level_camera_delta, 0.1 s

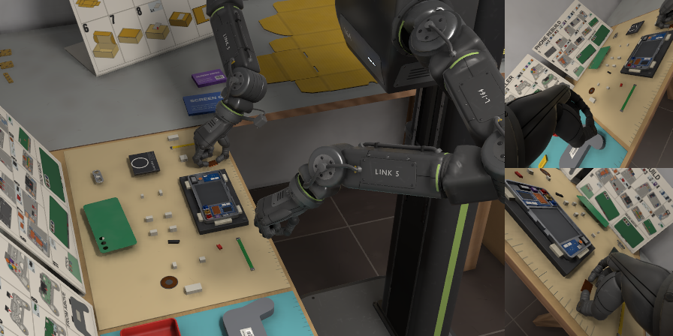R -93 1085 1416, 0 100 1, -89 0 -46, 9, tips 15 23 90, 15 54 91, 6 36 60, -8 33 54, -18 33 48. L 38 956 1039, 0 100 0, 100 0 -9, 0, tips 14 -34 90, 16 -42 91, 6 -38 53, -8 -36 47, -18 -35 43. Base. Camera 1084, 0 61 79, 100 0 0

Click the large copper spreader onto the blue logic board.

R500490500500500500491t500502499i500497499m500500498r500500499l500500499 L500500500t502490494i501508495m500500500r500500500l500500500 B500500500
